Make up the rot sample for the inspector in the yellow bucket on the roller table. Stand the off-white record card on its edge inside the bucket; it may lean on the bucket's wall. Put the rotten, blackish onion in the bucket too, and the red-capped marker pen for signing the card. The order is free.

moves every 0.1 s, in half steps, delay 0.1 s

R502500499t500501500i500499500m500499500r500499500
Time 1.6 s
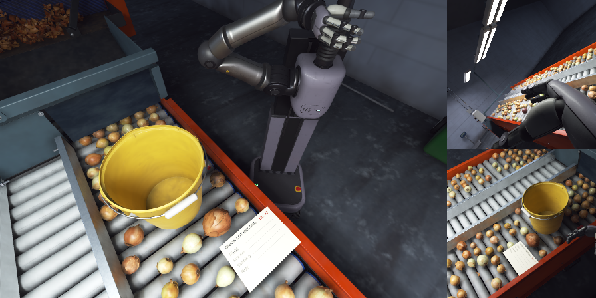C552 R568545360581492442442503419081t513490603i518589604m503590605r489590602e488591422

R502518484500502508500t500509501i500491501m500491500r500491500
R501546461504504519500t500511501i500487501m500488500r500488500
R500576440505508530500t500515501i500486501m500488500r500489500
R498596423506510536500t500513500i500488500m500488500r500489500
R497606419505510538500t500512500i500489500m500488500r500488500
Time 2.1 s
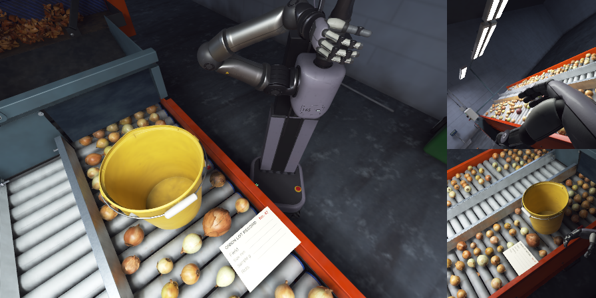C552 R567555352579504439439497421057t513505605i518573606m503576605r490576602e487592421

R495610417505510538500t500504500i500499500m500498500r500493500
R495612419507510539500t501517498i500492499m500495499r500494500
R492614420507510539500t500502500i500498500m500499500
R489616423507510539500t501514498i500490499m500494499
R485618425509510539500t500495500i500501500m500497500
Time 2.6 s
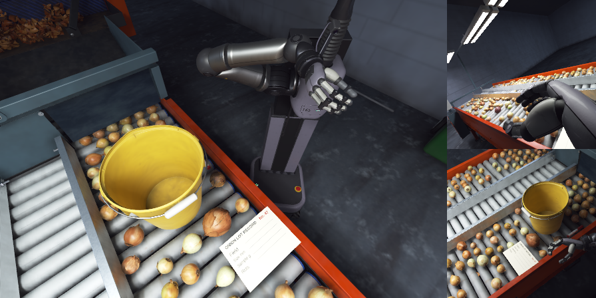C552 R565578336571526435436484424036t513517604i518564605m503568605r490567602e487595415

R480618429508510543500
R474616434508510545500t499493501
R471612440507510547500
R468608445507510549500e501518471
R464602450506508551500e500520473
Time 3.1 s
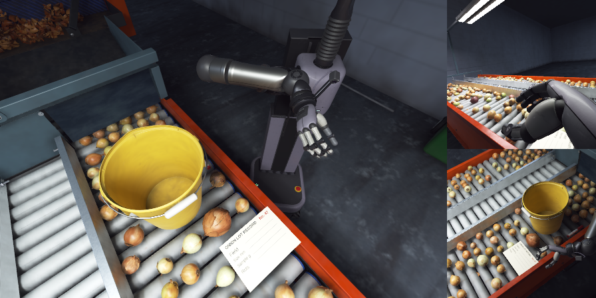C552 R559601322555549433439469427040t513513605i518566605m503566605r490566602e487598410

R464600454505506550500
R458596459505504550500
R455592465503502550500
R450586470500500551500
R442582474500498551500
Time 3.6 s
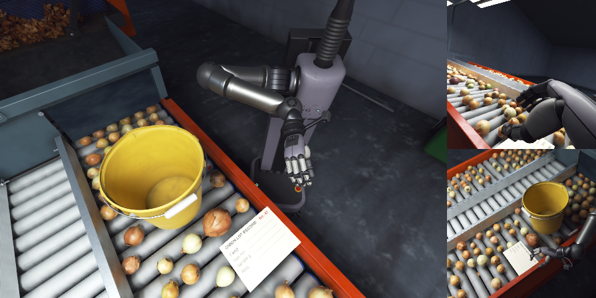C552 R549621314533566433450452428040t513513605i518566605m503566605r490566602e486602406

R436580477500496551500
R428576481501494549500
R421574485501492549500
R416572488503494548500
R418566491504494546500
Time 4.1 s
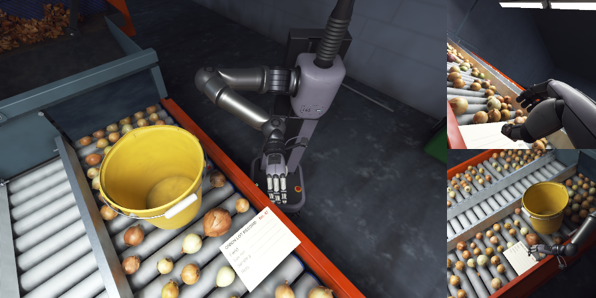C552 R532638310509575434475438426040t513513605i518566605m503566605r490566602e483609411

R425560495502496542500
R437550497504498536500
R451540499503500530500
R466526498503502521500
R482514500
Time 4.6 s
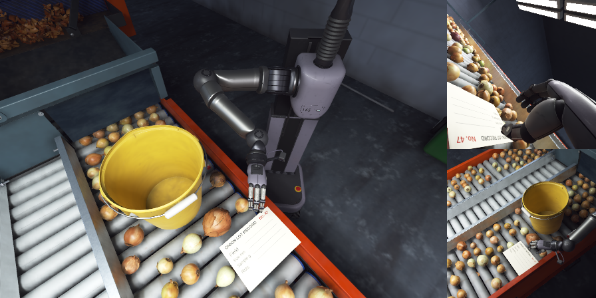C552 R521646310494577436488436424040t513513605i518566605m503566605r490566602e482613415

hold
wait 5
R504498499
R504496499
hold
R504498501
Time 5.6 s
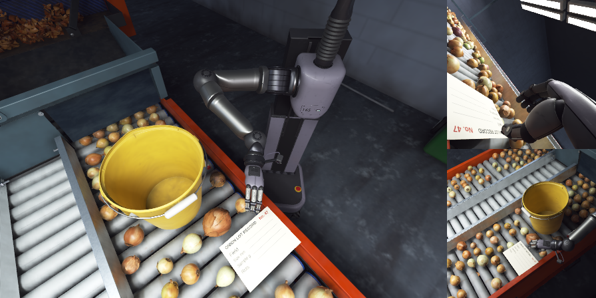C552 R519647310492577436489436424040t513513605i518566605m503566605r490566602e482613415

hold
hold
hold
R499516494500498502500
R495534488
R493550486
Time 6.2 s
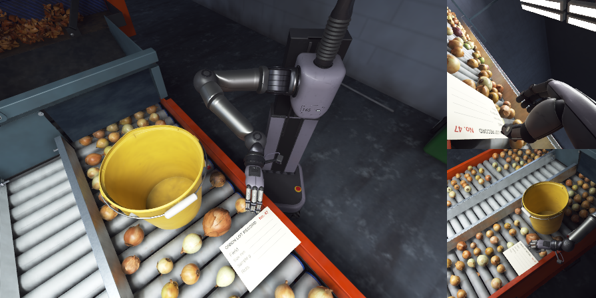C552 R519649309492577436490436424040t513513605i518566605m503566605r490566602e482613414

R495556486500498502500e502516482
R496556491
R501556494500498500500
R503552497
R509548498
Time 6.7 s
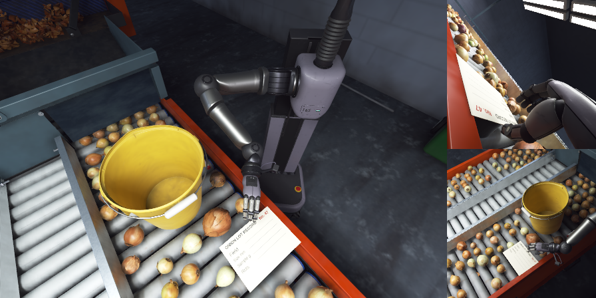C552 R518660307492576436491436424040t513513605i518566605m503566605r490566602e482616411

R512540493
R515532487
R521520480
R522508478
R519498480
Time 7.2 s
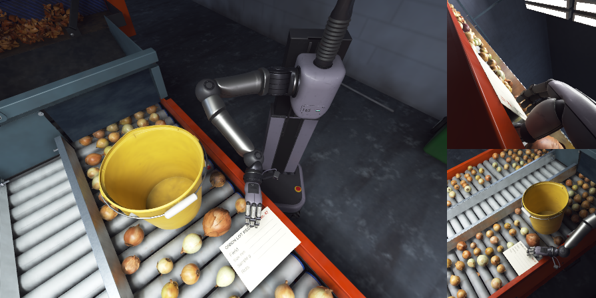C552 R521666304492577436491436424040t513513605i518566605m503566605r490566602e484616404

R514490485
R509486490
R506484493
hold
R502492499
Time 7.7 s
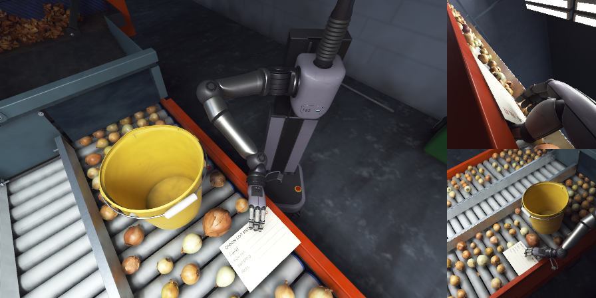C552 R522664302492577436491436424040t513513605i518566605m503566605r490566602e485615402

hold
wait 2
R501494502498500501500t500506500i500495500m500496500r500495500
R501492502496500501500
R501488502494500501500m500496500r500495500
R504488501489500502500t500505500i500495500m500496500r500495500
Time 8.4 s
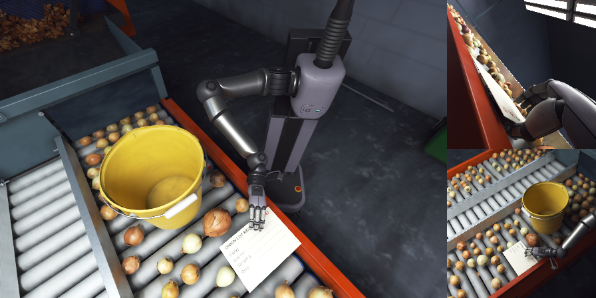C552 R522663302492576435492435425032t513518605i518562605m503562605r490562602e485615402

R504486501487500501500t500505500i500495500m500496500r500494500
R503484503485500501500m500496500r500494500
R501482502483500502500t500505500i500495500m500496500r500494500
R501482502483500502500t500505500i500496500m500496500r500494500
R503482503481500502500t500505500i500495500m500496500r500494500
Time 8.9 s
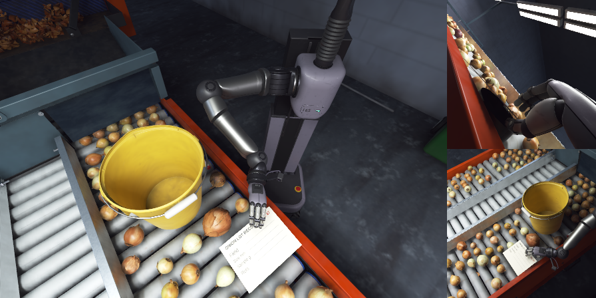C552 R522660302491569429492428431020t513524605i518555605m503557605r490554602e485616403

R503480503481500502500t500505500i500495500m500496500r500494500
R503480503481500502500t500505500i500495500m500496500r500494500
R501478502483500502500t500505500i500495500m500496500r500494500
R501474502487500503500t500506500i500495500m500496500r500494500
R502470500489500502500t500506500i500495500m500496500
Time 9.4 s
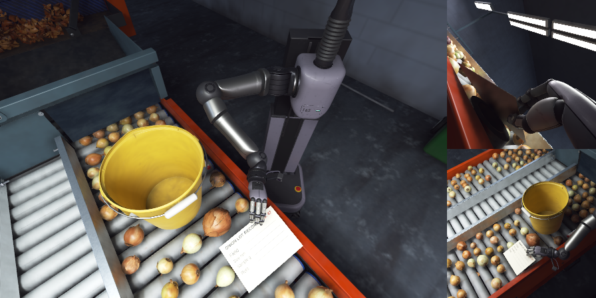C552 R522656302490560421493420440006t513531605i518548605m503551605r489545603e484618404

R502466500t500505500i500495500m500496501
R502466500m500496500
Rt500502499i500499499m500495500
R502486500t500505498i500497499m500499499r500497499
Rt501510497i499495498m500499499
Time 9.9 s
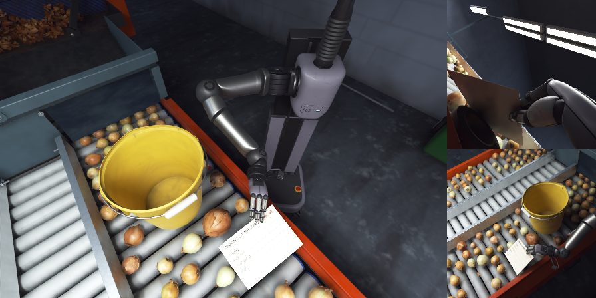C552 R522651302490557419494418443000t513534605i518545606m503545606r490542603e484616405

R502496500t501514495i499492497
Rt501514495i499491497m500498499
Rr501498499
hold
R502490500e497498503
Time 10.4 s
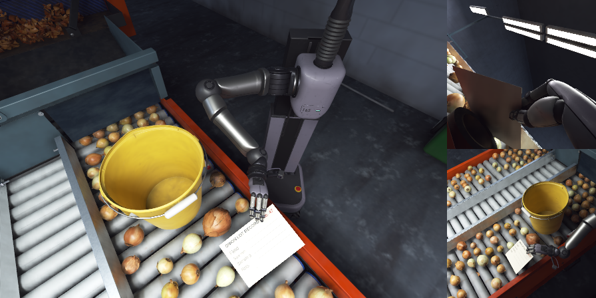C552 R522650302490557419494418443000t513536605i518545606m503545605r489540602e484616405

R502472500e500482502
R502454500e497464503
R504438501e499450504
R504436501e497444503
R504436501e500442502
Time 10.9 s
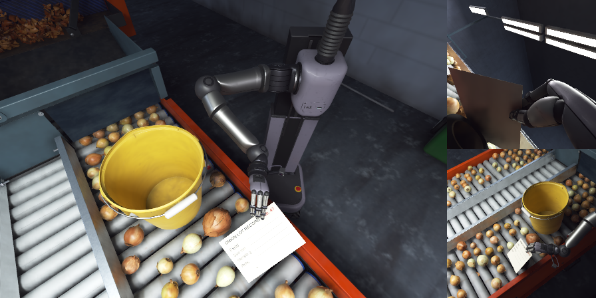C552 R522643302490557419494418443000t513536605i518544606m503545605r490540602e483610406

R502440500e500442502
R502450500e500448500
R502468500e501458496
hold
R502494500
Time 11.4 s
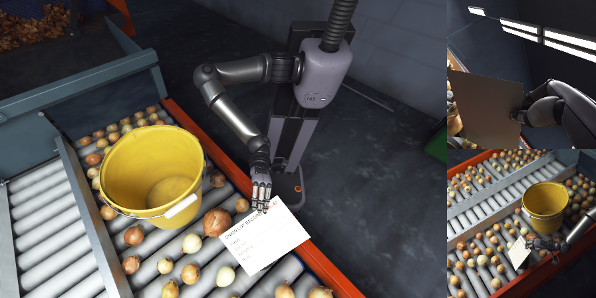C552 R522633302490557419494418443000t513536605i518545606m503545605r490540602e484600406

hold
hold
hold
R499464504501504496500t501515495i499489496
R496430509502508492500t502522490i499485493m500496498r500497499
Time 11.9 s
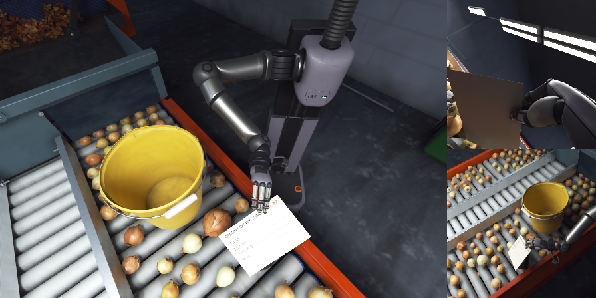C552 R522632302490557419493418443000t513536605i518545606m503545605r490540602e484600406

R490394514505516487500t503523489m500495497r500497498
R485374519507522481500t503523489i499483492
R480362522507526477500m501495498
R478360526508528475500t503522490i501481492r501499500
R473360528510530476500
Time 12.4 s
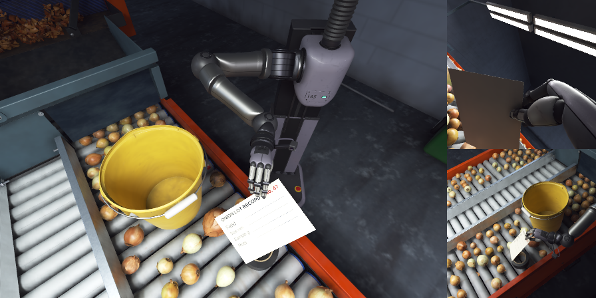C552 R518606306486562423472423443000t513537605i518544606m504546605r490538601e483593411

R465364533510532474500i497484493m500493497e504464517
R454368536511534472500
R443376540509534469500
R428386545510536467500
R417398548510536467500
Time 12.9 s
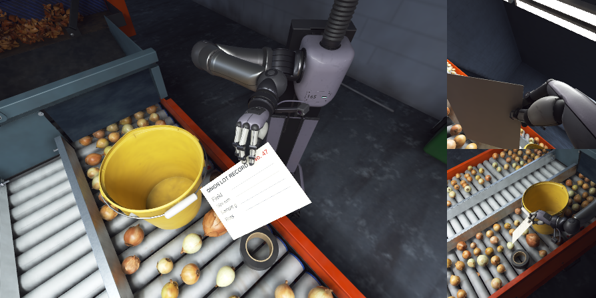C552 R508584313482570430448433447000t513537605i519544606m503546606r490538601e484586415

R404412551508536465500
R395422553508534467500
R389428554506534466500
R387434553506534466500
R387448551506536465500
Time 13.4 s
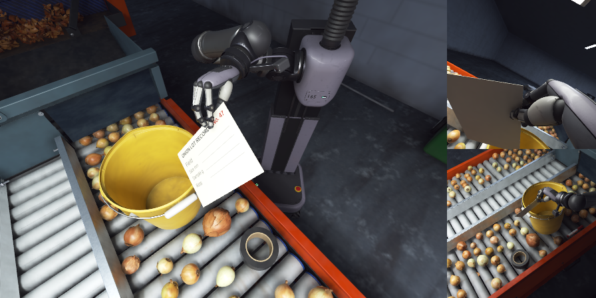C552 R487568323484577438423451459000t513537605i519544606m503546606r490538601e484584420

R390468550508536465500
R395502545508534465500
R402532541510534467500
R416558532511530470500
R430572525510526474500
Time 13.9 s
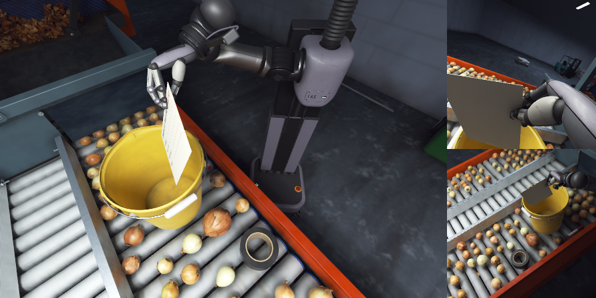C552 R467569332490583446406474477000t513537605i519544606m503546606r490538601e483585422

R449576517509520478500
R462568512508516483500
R478548507505510489500
hold
hold
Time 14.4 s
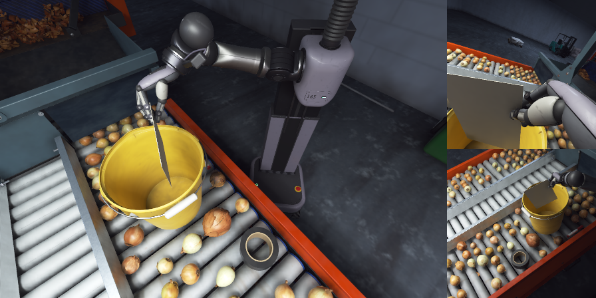C552 R459581335494587451402486486000t513537605i519544606m503546606r490538601e482589423

hold
hold
hold
R493528503503506495500t503518492i498486494m501494497
R486558505504512491500t502515494i498488495m501495497
R478588507506516485500t502513495i499489496r499501500
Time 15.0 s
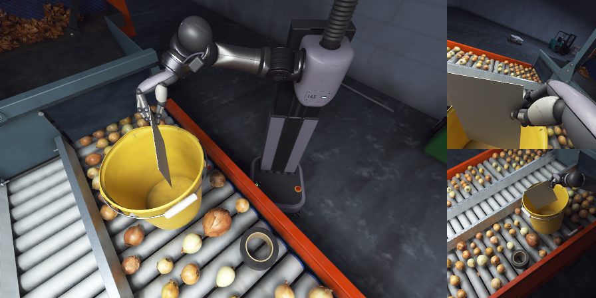C552 R458585335495587452401488489000t512537605i515544606m504545605r490538601e481590424

R475602509507518481500t503512496i502491496m500497498
R473606508507520481500t502511496
R474610506507522479500t502510497i500492497m500497499
R474610504507522481500i500494498
R475612502507522481500i499496498m500498499
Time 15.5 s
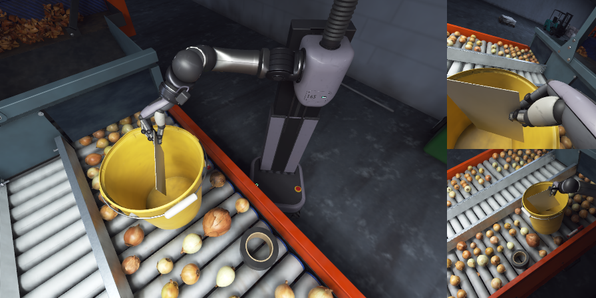C552 R453606337501590456400502502000t512534606i518541605m504545605r490539601e480597426

R477610501507520481500
R480604499506518483500
R484594500505514487500t502511496
R488580499502510490500
R494566499501506494500
